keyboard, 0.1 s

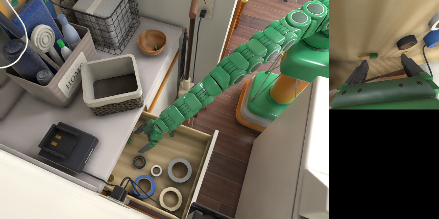R -147 1047 357, -72 64 -28, 27 -11 -96, 92. Camera 1104, -2 89 45, 100 3 0

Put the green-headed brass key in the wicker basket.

> a8 f3 w6 q1 j1
